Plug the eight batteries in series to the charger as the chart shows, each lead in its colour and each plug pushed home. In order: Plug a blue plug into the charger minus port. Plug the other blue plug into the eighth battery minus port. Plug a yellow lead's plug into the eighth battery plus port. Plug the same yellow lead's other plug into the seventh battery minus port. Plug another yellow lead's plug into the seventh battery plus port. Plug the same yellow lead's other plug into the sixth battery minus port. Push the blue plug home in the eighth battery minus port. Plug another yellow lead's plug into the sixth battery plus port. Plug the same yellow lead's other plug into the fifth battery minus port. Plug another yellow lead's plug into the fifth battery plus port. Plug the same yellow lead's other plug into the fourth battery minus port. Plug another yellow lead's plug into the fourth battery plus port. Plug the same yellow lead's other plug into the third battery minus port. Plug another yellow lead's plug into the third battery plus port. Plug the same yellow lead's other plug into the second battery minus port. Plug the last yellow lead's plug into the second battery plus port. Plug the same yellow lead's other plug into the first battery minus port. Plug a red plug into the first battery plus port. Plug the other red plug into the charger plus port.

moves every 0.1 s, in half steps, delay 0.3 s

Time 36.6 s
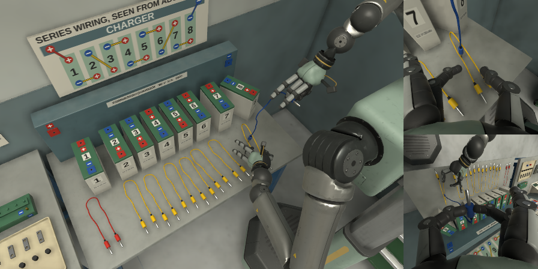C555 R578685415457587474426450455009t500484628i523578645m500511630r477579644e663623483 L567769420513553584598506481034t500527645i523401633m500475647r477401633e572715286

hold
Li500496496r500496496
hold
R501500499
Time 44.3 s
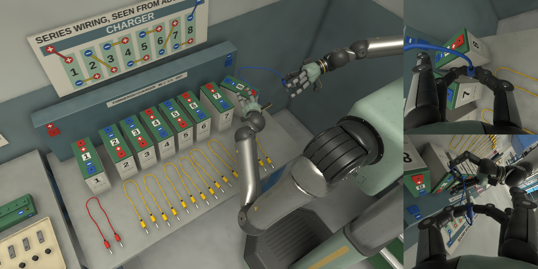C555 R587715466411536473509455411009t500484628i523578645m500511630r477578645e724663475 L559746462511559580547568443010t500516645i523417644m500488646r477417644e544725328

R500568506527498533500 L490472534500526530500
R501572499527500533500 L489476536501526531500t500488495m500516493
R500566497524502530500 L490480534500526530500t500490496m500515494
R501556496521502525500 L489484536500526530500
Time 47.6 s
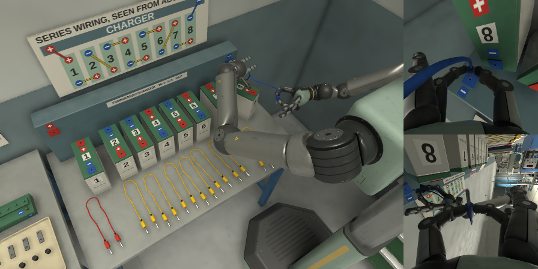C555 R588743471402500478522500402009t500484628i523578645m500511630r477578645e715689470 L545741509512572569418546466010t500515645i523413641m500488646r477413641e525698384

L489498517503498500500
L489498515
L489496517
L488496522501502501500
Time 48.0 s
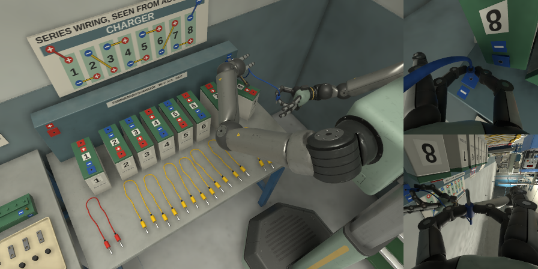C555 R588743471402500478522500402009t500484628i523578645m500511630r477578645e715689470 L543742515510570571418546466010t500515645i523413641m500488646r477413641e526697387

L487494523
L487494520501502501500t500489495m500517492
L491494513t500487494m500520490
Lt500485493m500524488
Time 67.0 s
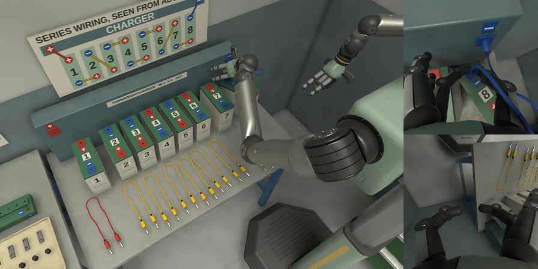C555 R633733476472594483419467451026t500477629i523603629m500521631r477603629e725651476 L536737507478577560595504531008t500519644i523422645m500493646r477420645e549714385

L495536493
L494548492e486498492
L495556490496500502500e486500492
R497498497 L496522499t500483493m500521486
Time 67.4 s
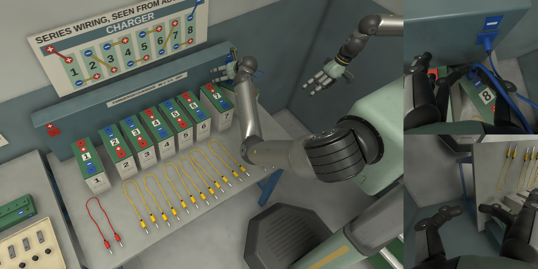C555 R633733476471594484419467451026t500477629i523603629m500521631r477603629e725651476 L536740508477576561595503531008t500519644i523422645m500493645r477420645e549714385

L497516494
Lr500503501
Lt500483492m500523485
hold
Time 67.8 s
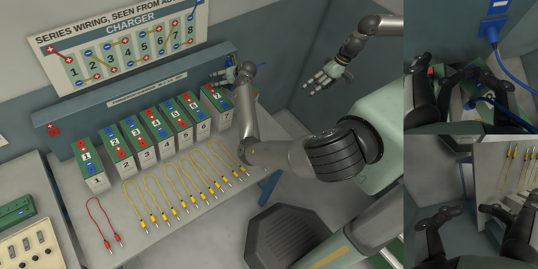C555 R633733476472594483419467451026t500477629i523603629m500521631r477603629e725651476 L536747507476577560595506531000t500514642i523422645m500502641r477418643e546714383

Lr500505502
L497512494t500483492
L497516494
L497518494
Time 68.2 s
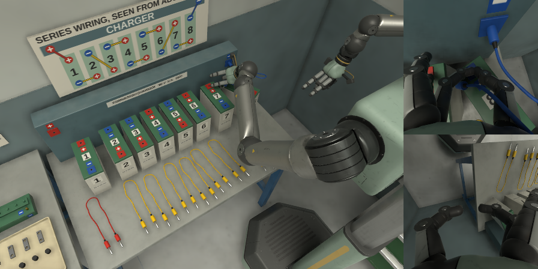C555 R633733476471594483419467451026t500477629i523603629m500521631r477603629e725651476 L536747507475577559595507531000t500513643i523422645m500502642r477418643e546714384

L494518495
L494518495
Lr500505503
hold
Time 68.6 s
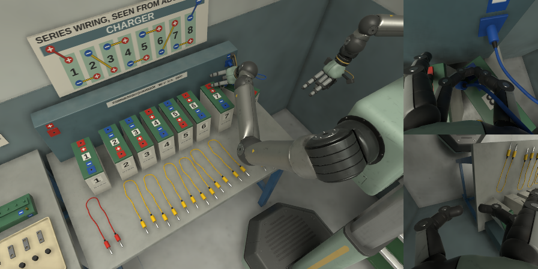C555 R633733476471594483419467451026t500477629i523603629m500521631r477603629e724651476 L536748507475576559595508530000t500513643i523422645m500502642r477417642e546714384

hold
Lr500506503
hold
hold
hold
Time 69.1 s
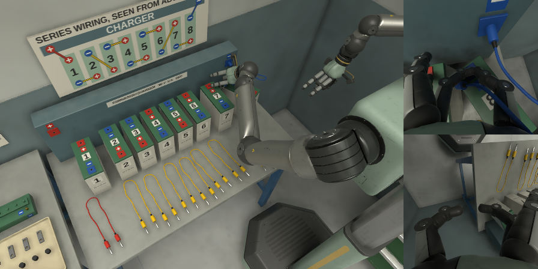C555 R633733476471594483419467451026t500477629i523603629m500521631r477603629e724651476 L536748507474576559595509531000t500513643i523422645m500502642r477417642e545714384

hold
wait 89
L497506494501500496500m500523485r500505502
L500498494499500499500t500491496i500493497m500511493r500498499
L500494497t500504501i500486492m500489502r500489494
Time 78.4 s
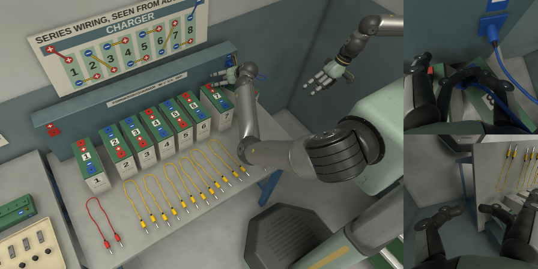C555 R633733476471594483419467451026t500477629i523603629m500521631r477603629e724651476 L536748507474576559595509531000t500513643i523422645m500502642r477417643e545714384

L501494499503500497500t500513502i500481489m500475504r500481488
Lt500513502i500487491m500475504r500487491
Li500488491r500488491
Li500492494
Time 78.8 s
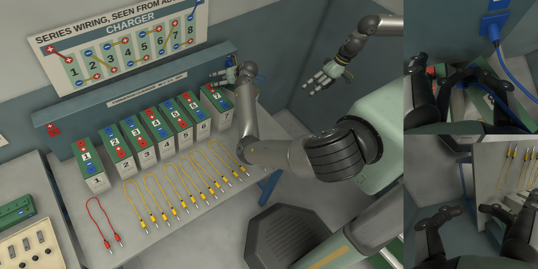C555 R633733476472594483419467451026t500477629i523603629m500521631r477603629e724651476 L535748507473577558595510531000t500514643i523414641m500498643r477412640e545714384

hold
L494498492500502506500
L488496483498504511500
L488494478496504516500
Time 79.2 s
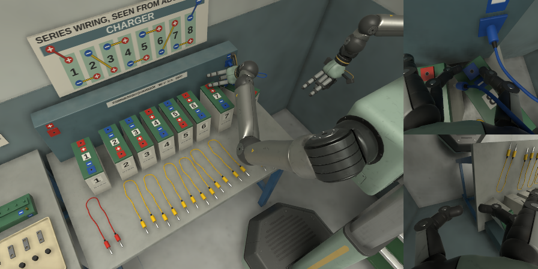C555 R633733476471594483419467451026t500477629i523603629m500521631r477603629e725651476 L536747507474577559595509531032t500526645i523398630m500476647r477398629e546714384

L491494478496506519500i500498498
L498494476496506519500
L505496477495506517500
L506496479495504514500
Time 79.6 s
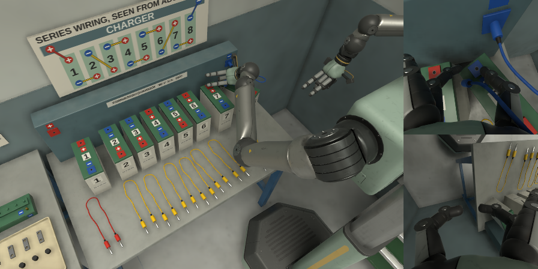C555 R633733476472594483419467451026t500477629i523603629m500521631r477603629e725651476 L534747504469575558594518528034t500527645i523399631m500475647r477398629e542713382

L506498481496504513500
L504498487498502509500
hold
L500498497
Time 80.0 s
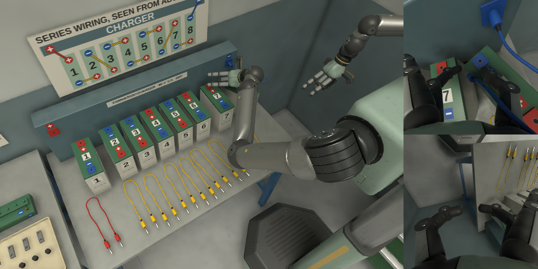C555 R633733476472594483419467451026t500477629i523603629m500521631r477603629e725651476 L535746500462573557593530523034t500527645i523399631m500475647r477398629e537712379

hold
hold
hold
L500498494508502500500
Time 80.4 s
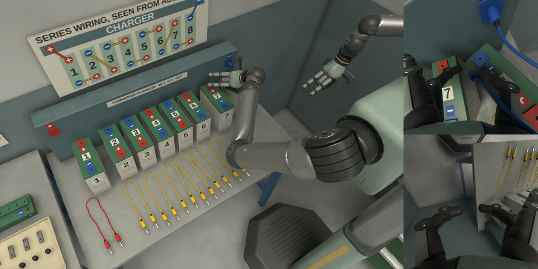C555 R633733476472594483419467451026t500477629i523603629m500521631r477603629e725651476 L535746499460572557592533522034t500527645i523399631m500475647r477398629e536711378

L501500490517506502500
L501502487526508505500e451482465
L502502486531508504500e446474464
L502502486533508503500e455478466
L505504486530510503500e468486470
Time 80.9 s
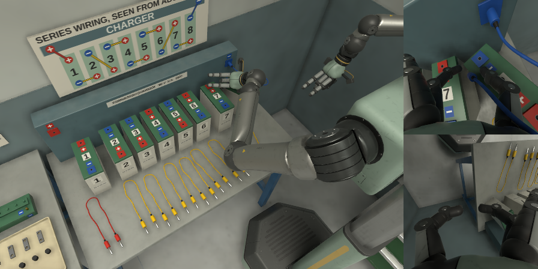C555 R633733476471594483419467451026t500477629i523603629m500521631r477603629e725651476 L535746498461569561592532522034t500527645i523399631m500475647r477398629e533711375

L502502489524508503500e481492480
L501502490520506502500e491496486
L501500493
hold
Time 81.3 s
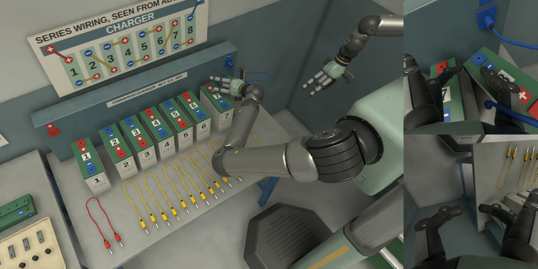C555 R633733476472594483419467451026t500477629i523603629m500521631r477603629e725651476 L536747496464550579593529523034t500527645i523399631m500475647r477398629e522706367

hold
hold
hold
hold
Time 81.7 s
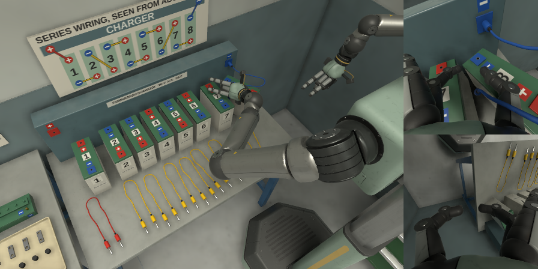C555 R633733476472594483419467451026t500477629i523603629m500521631r477603629e725651476 L536747495466545583593528524034t500527645i523399631m500475647r477398629e521706366

hold
hold
hold
hold
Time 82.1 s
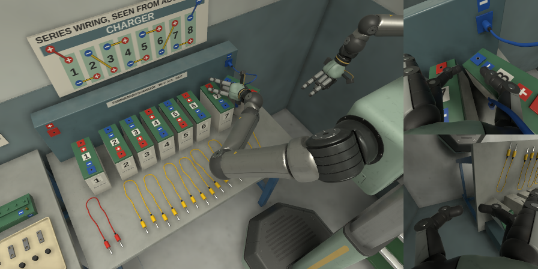C555 R633733476472594483419467451026t500477629i523603629m500521631r477603629e725651476 L536747495466545583593528524034t500527645i523399631m500475647r477398629e521706366

hold
hold
hold
hold
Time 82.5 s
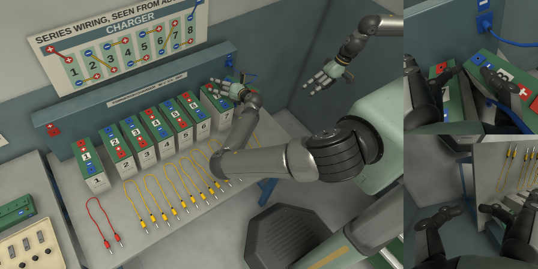C555 R633733476472594483419467451026t500477629i523603629m500521631r477603629e725651476 L536747495466545582593528524034t500527645i523399631m500475647r477398630e521706366

hold
hold
hold
hold
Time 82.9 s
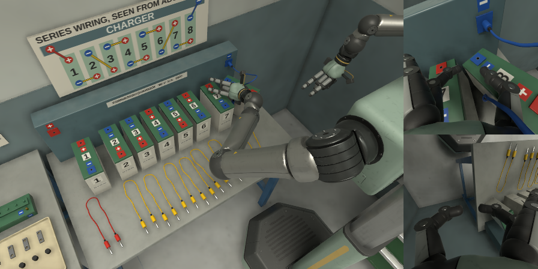C555 R633733476472594483419467451026t500477629i523603629m500521631r477603629e725651476 L536747495466545582593528524034t500527645i523399631m500475647r477398629e521706366

hold
hold
hold
hold
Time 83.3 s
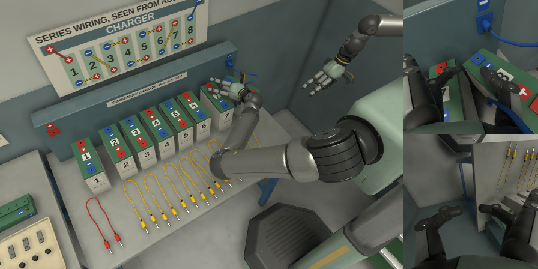C555 R633733476472594483419467451026t500477629i523603629m500521631r477603629e725651476 L536747495466545582593528524034t500527645i523399631m500475647r477398629e521706366

hold
hold
hold
hold
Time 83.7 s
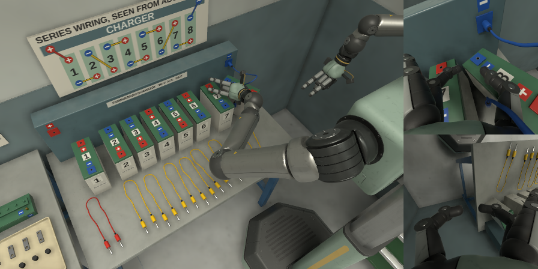C555 R633733476472594483419467451026t500477629i523603629m500521631r477603629e725651476 L536747495466545582593528524034t500527645i523399631m500475647r477398630e521706366

hold
hold
hold
hold
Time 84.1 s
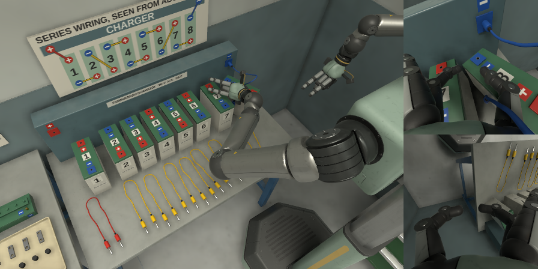C555 R633733476472594483419467451026t500477629i523603629m500521631r477603629e725651476 L536747495466545582593528524034t500527645i523399631m500475647r477398629e521706366

hold
hold
hold
hold
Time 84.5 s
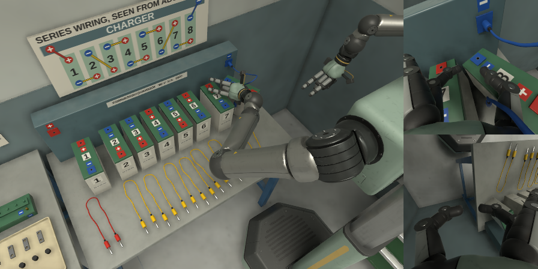C555 R633733476472594483419467451026t500477629i523603629m500521631r477603629e725651476 L536747495466545582593528524034t500527645i523399631m500475647r477398629e521706366

hold
hold
hold
hold
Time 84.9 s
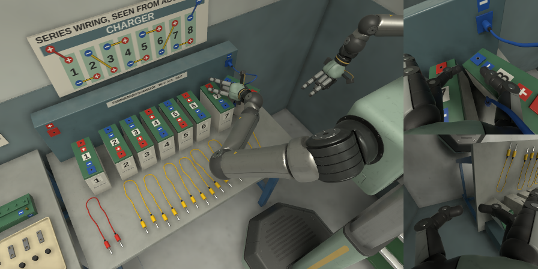C555 R633733476472594483419467451026t500477629i523603629m500521631r477603629e725651476 L536747495466545582593528524034t500527645i523399631m500475647r477398630e521706366

hold
hold
hold
hold
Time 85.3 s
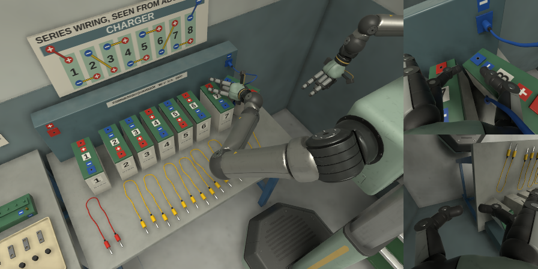C555 R633733476472594483419467451026t500477629i523603629m500521631r477603629e725651476 L536747495466545582593528524034t500527645i523399631m500475647r477398630e521706366

hold
hold
hold
hold
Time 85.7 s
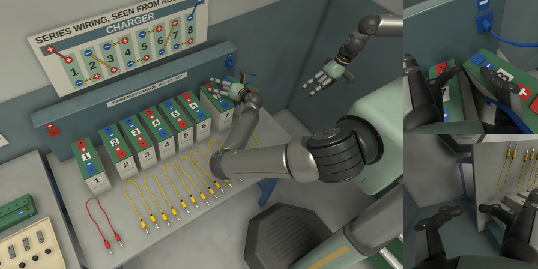C555 R633733476472594483419467451026t500477629i523603629m500521631r477603629e725651476 L536747495466545582593528524034t500527645i523399631m500475647r477398629e521706366

hold
hold
hold
hold
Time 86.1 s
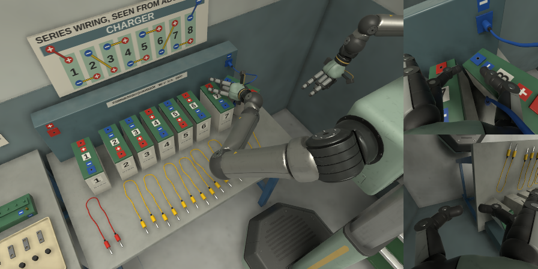C555 R633733476472594483419467451026t500477629i523603629m500521631r477603629e725651476 L536747495466545582593528524034t500527645i523399631m500475647r477398630e521706366

hold
hold
hold
hold
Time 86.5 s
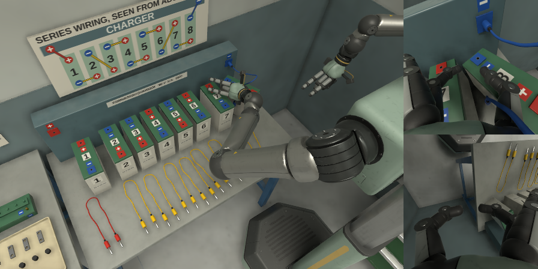C555 R633733476472594483419467451026t500477629i523603629m500521631r477603629e725651476 L536747495466545582593528524034t500527645i523399631m500475647r477398630e521706366

hold
hold
hold
hold
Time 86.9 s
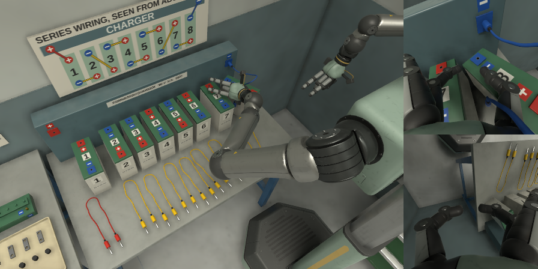C555 R633733476472594483419467451026t500477629i523603629m500521631r477603629e725651476 L536747495466545582593528524034t500527645i523399631m500475647r477398630e521706366

L500496497i500498498
L500490497t500496500m500504500
L500484497t500493500m500505500
Lt500493500i500498498m500505500
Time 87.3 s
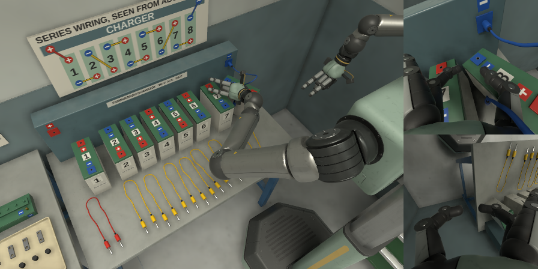C555 R633733476472594483419467451026t500477629i523603629m500521631r477603629e725651476 L536747495466545582593528524034t500527645i523399631m500475647r477398630e521706366

L500494497m500505500
Lt500495500m500505500
Lt500495500m500505500
Lt500495500m500505500
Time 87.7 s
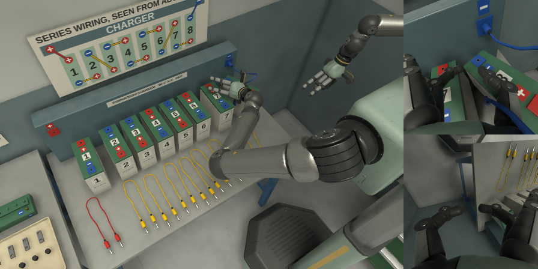C555 R633733476472594483419467451026t500477629i523603629m500521631r477603629e725651476 L536745495466545582593528524025t500522645i523400631m500479647r477398629e521705366

Lt500495500m500505500
Lt500495500m500505500
Lt500495500m500505500
Lt500495500m500505500
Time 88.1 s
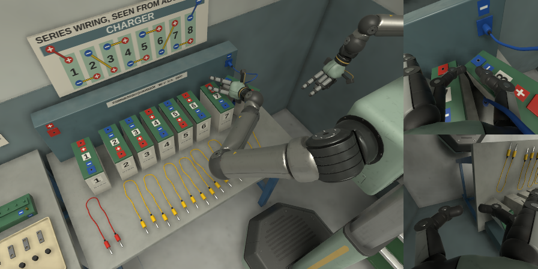C555 R633733476472594483419467451026t500477629i523603629m500521631r477603629e725651476 L536745495466545582593528524015t500517645i523400631m500485647r477398630e521705366

Lt500495500m500505500
Lt500495500m500506500
Lt500495500m500506500
Lt500495500m500506500
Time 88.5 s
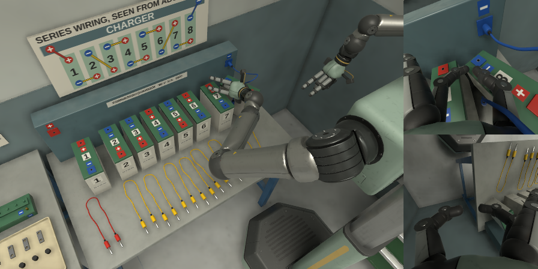C555 R633733476472594483419467451026t500477629i523603629m500521631r477603629e725651476 L536745495466545582593528524004t500512645i523400631m500490647r477398630e521705366

Lt500494500m500506499
Lt500494499
L504490493t500493496i500498498m500513494r500501500
L509476484t500485492i500501501m500525487r500503503
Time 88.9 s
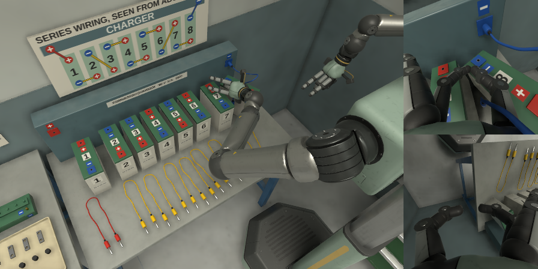C555 R633733476472594483419467451026t500477629i523603629m500521631r477603629e725651476 L536745495466545582593528524000t500508646i523400631m500494648r477398629e521705366

L512466475t500478487i500504503m500536477r500506505
L515462473t500476486i500506505m500538474r500507505
L516460474501500501500i500507505r500507505e486488492
L516458474i500507505r500507505e486488495
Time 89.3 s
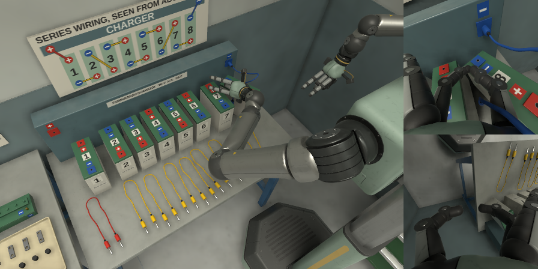C555 R633733476472594483419467451026t500477629i523603629m500521631r477603629e725651476 L537743494466545582593528524000t500507646i523401632m500494648r477400632e520705365

L517460475i500506504r500507504e488490495
L519462474i500506504r500507504e491492495
L522460474i500506503r500507504e491492498
L523462475i500505503r500507504e492490500
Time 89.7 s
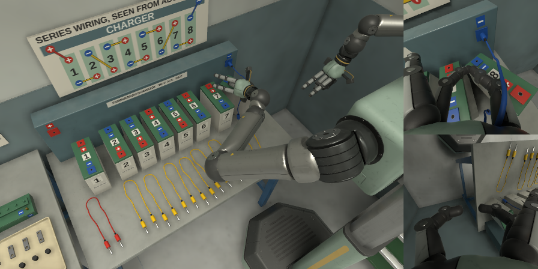C555 R633733476472594483419467451026t500477629i523603629m500521631r477603629e725651476 L540735488466544583593528524000t500506645i523408638m500495648r477408637e517703362

L523462475i500504502r500507503
L524462474i500504502r500505502
L524464474r500504501
L522466477i500503501r500502501
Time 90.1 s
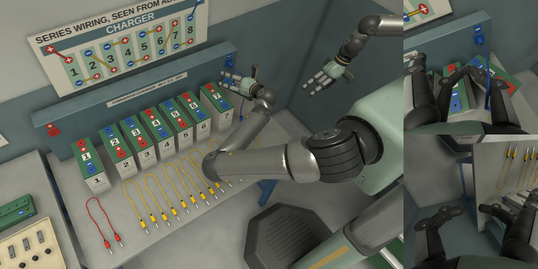C555 R633733476472594483419467451026t500477629i523603629m500521631r477603629e725651476 L545727483466545583593528524000t500506645i523415642m500495648r477416642e515701362

L516476482i500503501
L508488488i500503501
Li500503501
hold
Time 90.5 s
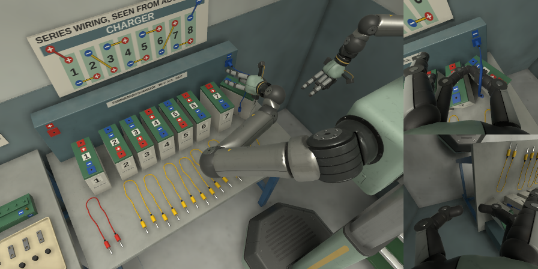C555 R633733476472594483419467451026t500477629i523603629m500521631r477603629e725651476 L549720479466545583593528523000t500506645i523419644m500495648r477422645e513698363

hold
hold
hold
hold
